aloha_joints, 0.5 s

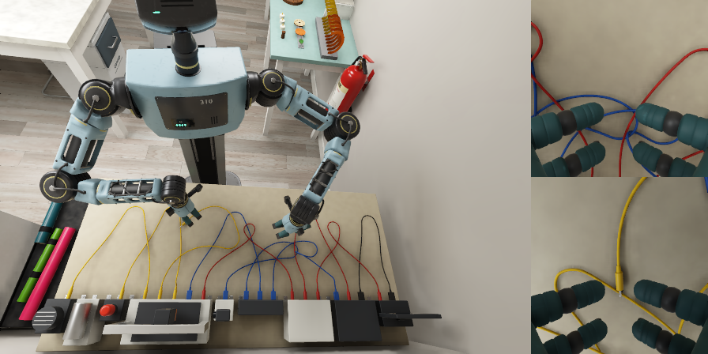R joints 46 39 -75 127 54 -97 45, 315 -92 80, 1 0 -100, 82 58 1, 20, tips 19 -18 109, 19 18 109, -19 18 109, -19 -18 109. L joints 65 62 -81 105 75 -81 -39, 451 277 101, 0 0 -100, -13 99 0, 22, tips 19 19 109, 19 -19 109, -19 -19 109, -19 19 109. Torso joints 797. Base. Camera 643 25 984, -42 21 -88, 21 97 13
[1.143, 1.077, -1.406, 1.838, 1.315, -1.418, -0.674, 0.20, 0.019, 0.019, 0.109, 0.019, -0.019, 0.109, -0.019, -0.019, 0.109, -0.019, 0.019, 0.109, 0.796, 0.686, -1.317, 2.210, 0.936, -1.691, 0.791, 0.18, 0.019, -0.018, 0.109, 0.019, 0.018, 0.109, -0.019, 0.018, 0.109, -0.019, -0.018, 0.109, 0.797, 0.000, 0.000, 0.000]

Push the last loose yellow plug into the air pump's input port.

[1.143, 1.076, -1.406, 1.838, 1.315, -1.417, -0.675, 0.20, 0.019, 0.019, 0.109, 0.019, -0.019, 0.109, -0.019, -0.019, 0.109, -0.019, 0.018, 0.109, 0.685, 0.651, -1.433, 2.020, 0.762, -1.498, 0.701, 0.18, 0.019, -0.019, 0.109, 0.019, 0.019, 0.109, -0.019, 0.018, 0.109, -0.019, -0.018, 0.109, 0.797, 0.000, 0.000, 0.000]
